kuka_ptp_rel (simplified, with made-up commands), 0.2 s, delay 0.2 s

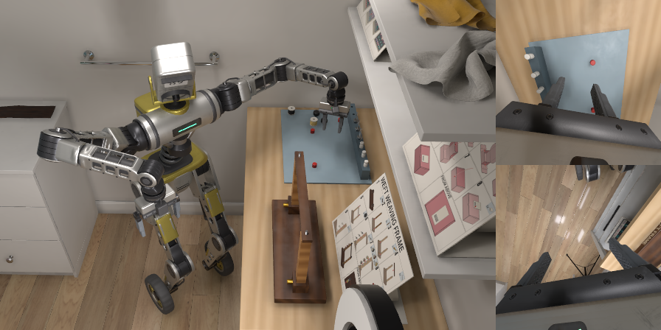R joints -24 129 35 113 -55 81 -140, 376 -275 288, 0 0 -100, 0 100 0, 110. L joints 111 101 -96 99 -89 102 -60, 306 540 211, 7 -5 -100, -85 -52 -4, 50. Torso joints 403. Base. Camera 1310 -662 1437, -58 45 -68, 61 79 0

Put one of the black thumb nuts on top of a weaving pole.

R: PTP_REL {A1 -0.02, A2 0.06, A3 0.03, A4 -0.02, A5 0.03, A6 0.00, A7 0.02}
L: PTP_REL {A1 -2.31, A2 4.81, A3 0.72, A4 -3.67, A5 -1.85, A6 -1.44, A7 -10.30}
